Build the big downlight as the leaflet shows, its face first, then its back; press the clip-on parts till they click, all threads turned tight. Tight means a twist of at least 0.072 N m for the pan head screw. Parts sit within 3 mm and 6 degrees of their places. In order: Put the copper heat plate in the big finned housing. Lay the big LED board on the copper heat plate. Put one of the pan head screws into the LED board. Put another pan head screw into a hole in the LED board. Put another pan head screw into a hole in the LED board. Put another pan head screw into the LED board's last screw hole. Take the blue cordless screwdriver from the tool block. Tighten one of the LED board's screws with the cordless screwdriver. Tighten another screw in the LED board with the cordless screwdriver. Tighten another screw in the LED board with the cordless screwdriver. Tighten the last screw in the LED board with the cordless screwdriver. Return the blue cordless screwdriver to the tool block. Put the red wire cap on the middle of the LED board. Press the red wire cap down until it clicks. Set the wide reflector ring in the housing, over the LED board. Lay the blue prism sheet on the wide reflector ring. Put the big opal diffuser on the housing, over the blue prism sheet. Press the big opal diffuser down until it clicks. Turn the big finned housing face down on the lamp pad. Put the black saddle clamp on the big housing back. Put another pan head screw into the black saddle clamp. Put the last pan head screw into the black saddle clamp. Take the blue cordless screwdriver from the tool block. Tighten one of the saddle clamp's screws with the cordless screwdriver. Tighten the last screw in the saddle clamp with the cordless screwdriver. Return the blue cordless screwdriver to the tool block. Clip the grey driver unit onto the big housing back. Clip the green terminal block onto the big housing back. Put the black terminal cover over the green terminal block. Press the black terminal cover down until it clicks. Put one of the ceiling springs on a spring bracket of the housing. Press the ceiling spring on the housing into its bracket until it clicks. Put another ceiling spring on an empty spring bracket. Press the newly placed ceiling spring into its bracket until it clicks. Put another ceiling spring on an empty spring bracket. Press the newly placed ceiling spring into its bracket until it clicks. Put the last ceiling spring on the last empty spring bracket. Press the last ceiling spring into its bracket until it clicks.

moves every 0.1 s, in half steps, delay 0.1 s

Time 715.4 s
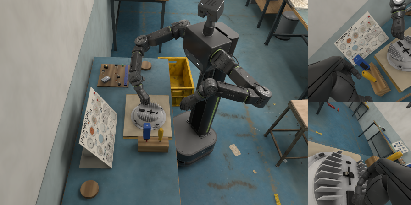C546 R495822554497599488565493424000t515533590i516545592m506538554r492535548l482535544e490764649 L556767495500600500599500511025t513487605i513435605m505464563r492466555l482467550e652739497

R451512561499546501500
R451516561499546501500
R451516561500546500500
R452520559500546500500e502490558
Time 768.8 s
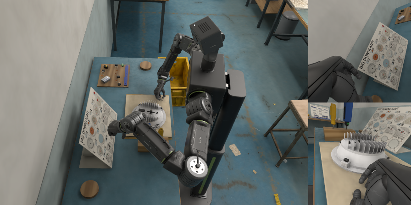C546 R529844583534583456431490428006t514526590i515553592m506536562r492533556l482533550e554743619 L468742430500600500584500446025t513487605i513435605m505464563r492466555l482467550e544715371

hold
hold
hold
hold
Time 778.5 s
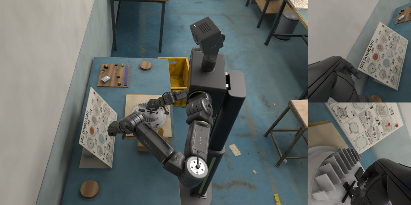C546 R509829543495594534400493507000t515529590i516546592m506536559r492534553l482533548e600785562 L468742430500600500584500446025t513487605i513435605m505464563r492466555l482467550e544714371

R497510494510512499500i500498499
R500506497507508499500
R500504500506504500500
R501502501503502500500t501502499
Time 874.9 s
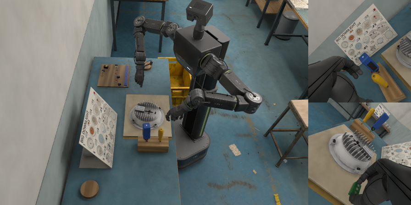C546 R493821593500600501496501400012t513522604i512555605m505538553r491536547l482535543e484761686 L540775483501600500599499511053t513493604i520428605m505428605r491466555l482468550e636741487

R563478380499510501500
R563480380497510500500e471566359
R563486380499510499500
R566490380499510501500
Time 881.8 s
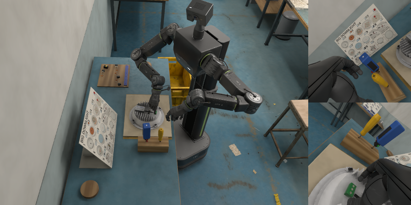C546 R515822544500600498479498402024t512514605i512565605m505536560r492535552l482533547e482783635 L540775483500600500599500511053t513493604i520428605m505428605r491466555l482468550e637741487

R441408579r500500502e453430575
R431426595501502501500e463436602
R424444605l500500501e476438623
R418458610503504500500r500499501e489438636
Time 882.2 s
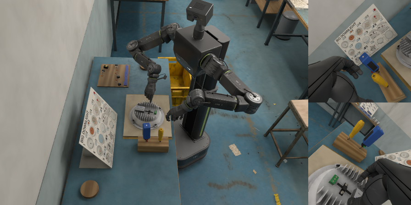C546 R505807557499600498478498402022t512515605i512564606m505536562r492535554l482533549e475772650 L540775483500600500599500511053t513493604i520428605m505428605r491466555l482468550e637740487

R417470612e503438641
R413478613501504499500e517434644
R413486613
R413492616
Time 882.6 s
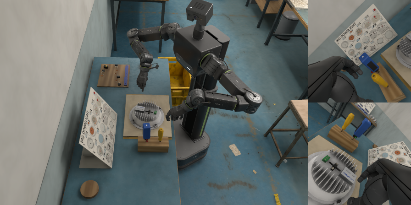C546 R491803575499600499476499403022t512515605i512564606m505536562r492534555l482533550e477761674 L540775483500600500599500511053t513493604i520428605m505428605r491466555l482468550e637741487

R414498615500504500500
R414502615
R414504615
R414506615503502500500
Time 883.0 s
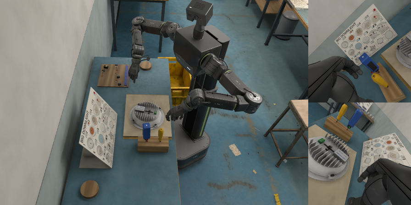C546 R477802594500600499475499403022t512515605i512564606m505536562r492534555l482533550e487751694 L540775483500600500599500511053t513493604i520428605m505428605r491466555l482468550e637741487

R414508615503504500500
R414510612
R414510612500504500500
R414512612
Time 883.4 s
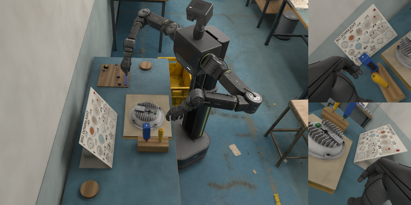C546 R462804613500600500473500404022t512515605i512564606m505536562r492534555l482533550e496743704 L540775483500600500599500511053t513493604i520428605m505428605r491466555l482468550e637741487

R415514613501504501500
R415514613
R415514613
R415514613501502501500
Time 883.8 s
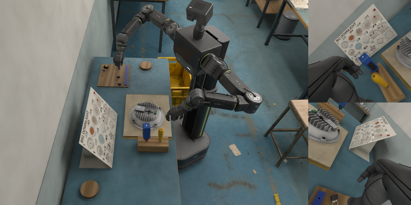C546 R447806632500600500471500404022t512515605i512564606m505536562r492534555l482533550e500740707 L540775483500600500599500511053t513493604i520428605m505428605r491466555l482468550e637741487

R415514613
R417514612501504501500
R417512612
R418512610
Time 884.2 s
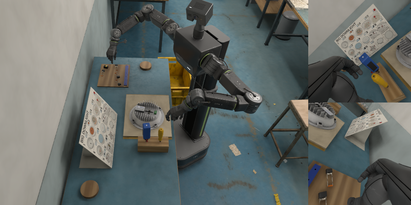C546 R433809651500600500470500405022t512515605i512564606m505536562r492534555l482533550e499741706 L540775483500600500599500511053t513493604i520428605m505428605r491466555l482468550e637741487

R422508603501502501500
R431504592
R446500571503502500500
R463498551503502500500
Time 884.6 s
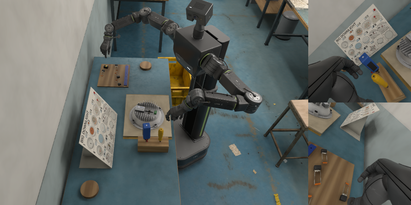C546 R419810669500600499469499405022t512515605i512564606m505536562r492534555l482533550e494746701 L539775483500600500599500511053t513493604i520428605m505428605r491466555l482468550e637741487

R480498528
hold
hold
hold
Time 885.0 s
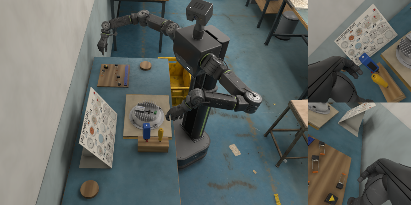C546 R416810674500600500468500405022t512515605i512564606m505536562r492534555l482533550e492747699 L540775483501600500599499511053t513493604i520428605m505428605r491466555l482468550e637741487

hold
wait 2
R503498497
hold
hold
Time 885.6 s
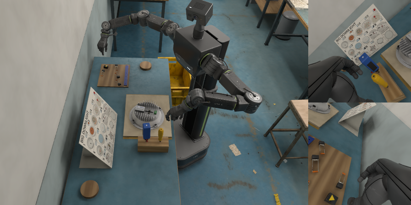C546 R416810673500600501468501405022t512515605i512564606m505536562r492534555l482533550e492747699 L540775483501600500599499511053t513493604i520428605m505428605r491466555l482468550e637741487

hold
hold
R503508500e497502497 L503508500e500508500
R503522500e497516497 L503522500e500522500
R503540500e496532496 L503540500e500534500
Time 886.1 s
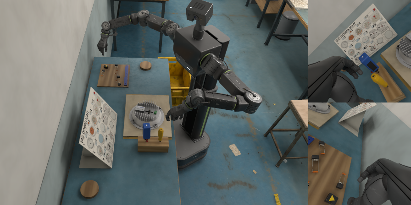C546 R416812673500600501468501405022t512515605i512564606m505536562r492534555l482533550e491748699 L540776483500600500599500511053t513493604i520428605m505428605r491466555l482468550e637742487

R503548500e497542497 L501550501e500538500
R501546501e497542497 L501546501e500538500
R501540501e499540499 L503542500e500538500
R501538501e499540499 L503538500e500538500
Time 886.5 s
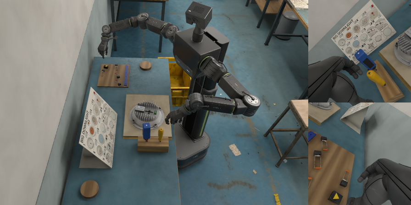C546 R416820673500600501468500405022t512515605i512564606m505536562r492534555l482533550e491755699 L539784483501600500599499511053t513493604i520428605m505428605r491466555l482468550e637748487

R503538500e499540499 L503540500e500540500
R503536500e500540500 L503536500e499538499
R501538499e499540499 L503538500e499540499
R503538500e500542500 L503540500e499540499
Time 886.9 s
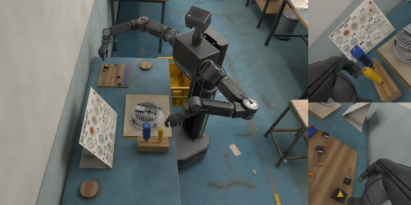C546 R416826673500600501468501405022t512515605i512564606m505536562r492534555l482533550e491761699 L540791483501600500599499511053t513493604i520428605m505428605r491466555l482468550e637755487

R503538500e500542500 L501540501e499542499
R501538501e500542500 L501540501e499540499
R501538501e500542500 L503538500e499542499
R501528501e501538501 L503530500e499540499
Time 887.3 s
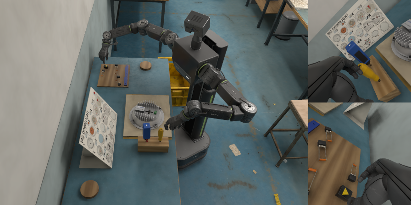C546 R416833673500600501468501405022t512515605i512564606m505536562r492534555l482533550e491768699 L540798483501600500599499511053t513493604i520428605m505428605r491466555l482468550e637762487

hold
R503504500
hold
hold
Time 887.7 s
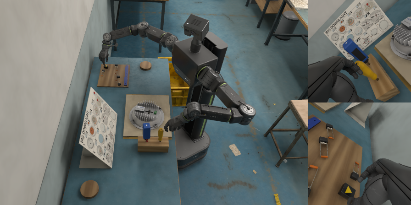C546 R416835673500600501468501405022t512515605i512564606m505536562r492534555l482533550e492771699 L540800483501600500599500511053t513493604i520428605m505428605r491466555l482468550e637765487

R501500493
R501498487497500500500
hold
hold
hold
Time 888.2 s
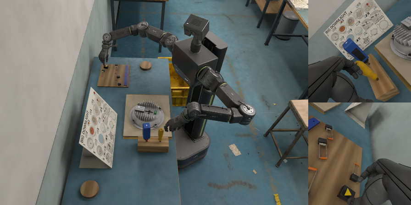C546 R416835672500600500468500405022t512515605i512564606m505536562r492534555l482533550e491771699 L540800483501600500599499511053t513493604i520428605m505428605r491466555l482468550e637765487

hold
R501518501500492500500
R500536503500484500500
R500546503
R500542503501492501500
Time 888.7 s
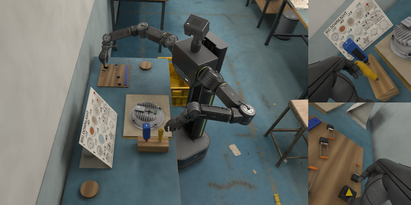C546 R416839672500600499473499404022t512515605i512564606m505536562r492534555l482533550e489774696 L540800483500600500599500511053t513493604i520428605m505428605r491466555l482468550e637765487

R501528501501496501500
hold
L503498500
Rt500503500i500496500
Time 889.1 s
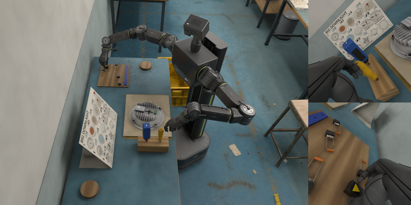C546 R416843672500600500476500403022t512515605i512564606m505536562r492534555l482533550e488776695 L540800483501600500599499511053t513493604i520428605m505428605r491466555l482468550e637765487

Rt500505500i500494500
Ri500494500
Rt500505500i500494500
Rt500504500i500494500
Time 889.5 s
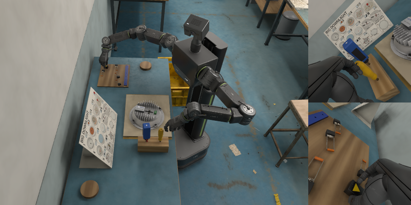C546 R415843672500600500476500403014t513520605i512558606m506536562r492534555l482533550e488776695 L539800483501600500599499511053t513493604i520428605m505428605r491466555l482468550e637765487

Rt500504500i501494500
Rt500505500i501493500
Rt500504499i501495499
Rt501509498i502490497m500500499r500500498l501500499
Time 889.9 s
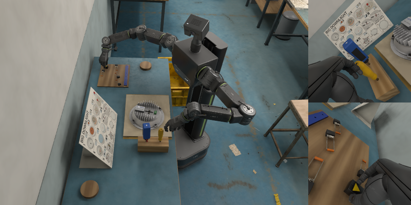C546 R415843672500600500476500403011t513522605i513554606m506536562r492534555l482533550e488776695 L540800483501600500599499511053t513493604i520428605m505428605r491466555l482468550e637765487

R501500501t501514496i502486495m500500497l501500498
Rr500500497
Rt502516495i502485495m500500497l501500498
Rm500500497r500500498l501500498
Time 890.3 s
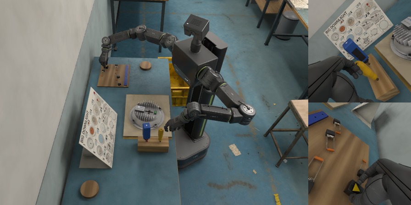C546 R415843672500600500476500403010t513523605i513553606m506537559r492534552l482533548e488776695 L540800483501600500599499511053t513493604i520428605m505428605r491466555l482468550e637765487

Rr500500498
Rt501515496m500500497r500500498l500500498
hold
Rm500500498r500500498l500500498
R503496500m500500498r500500498
R503492500
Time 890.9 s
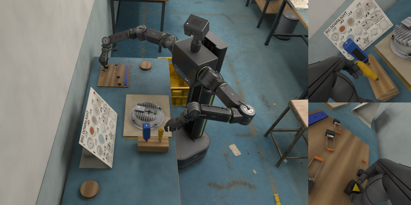C546 R415843672500600500476500403010t513523605i513553606m506537555r492533550l482533545e488776695 L540800483501600500599499511053t513493604i520428605m505428605r491466555l482468550e637765487

R503486500
R501478501t502515496m500501499r500501499l500501499
R514470486500494500500
R535464459500484500500
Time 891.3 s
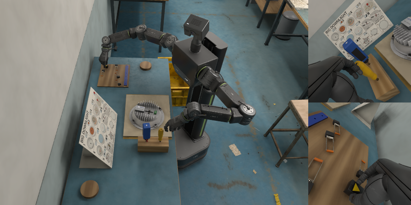C546 R415841672500600500476500403010t513523605i513553606m506537553r492534548l482534544e489775696 L539800483501600500599499511053t513493604i520428605m505428605r491466555l482468550e637765487

R558462428500474500500
R575462408500466500500
R585464395499462499500r500501499l500501499
R589468391499460499500
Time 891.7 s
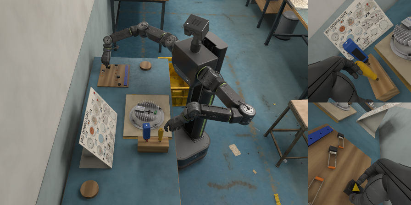C546 R424835660499600500490500400010t513523605i513553606m506538553r492534548l482534543e493770701 L540800483501600500599499511053t513493604i520428605m505428605r491466555l482468550e637765487

R590470390499460499500
R590470390499460499500
R592472388499460499500
R592472388499460499500
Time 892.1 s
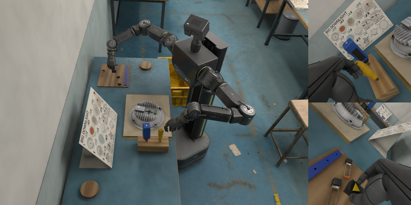C546 R439830642499600500513501401010t513523605i513553606m506538553r492535547l482535543e494769702 L540800483501600500599499511053t513493604i520428605m505428605r491466555l482468550e636765487

R590474387499460499500
R590474387499458499500e467514468
R590476387499458499500e460516458
R590478390499460499500e457516452
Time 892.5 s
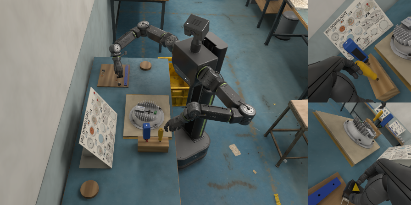C546 R454826623499600500536501407010t513523605i513553606m506538553r492535547l482535543e490771697 L540800483501600500599499511053t513493604i520428605m505428605r491466555l482468550e636766487

R590478390499460499500
R590480390499460499500
R590480390499460499500
R590480390499460499500
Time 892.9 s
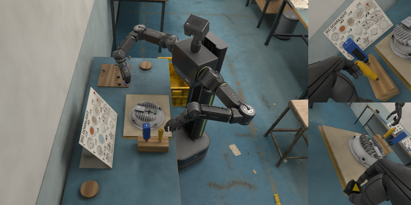C546 R469823604500600500557500418010t513523605i513553606m506538553r492535547l482535543e481775687 L540800483501600500599499511053t513493604i520428605m505428605r491466555l482468550e637766487

R592482388499460499500e447522397
R592484388497460500500e452520387
R590484390499460501500e456512374
R590486390500460500500e460496367
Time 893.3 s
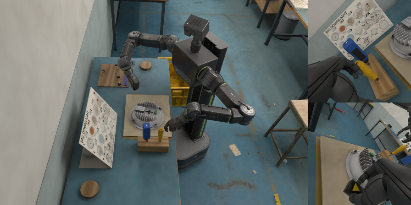C546 R484820584500600500575500433010t513523605i513553606m506538553r492535547l482535543e473778668 L540800483501600500599499511053t513493604i520428605m505428605r491466555l482468550e637766487

R589488388500462500500e469492359
R590490390499462499500e479482354
R590496390497460500500e491482350
R590500390497460500500e505488347
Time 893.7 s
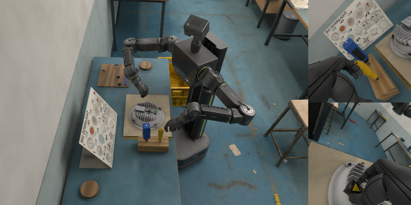C546 R498818565500600501588500452010t513523605i513553606m506538553r492535547l482535543e468776644 L540800483501600500599499511053t513493604i520428605m505428605r491466555l482468550e637766487

R585508395497462500500e517484353
R578516405499466499500e527490366
R562524424497472500500e529498391
R542530449497478500500
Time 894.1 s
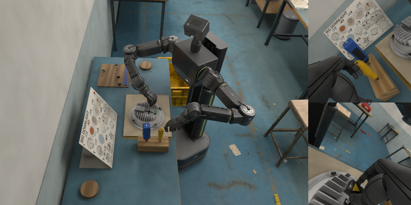C546 R512820547500600501596500473010t513523605i513553606m506538553r492535547l482535543e472774620 L540800483501600500599499511053t513493604i520428605m505428605r491466555l482468550e637766487

R524528473497486500500
hold
hold
hold
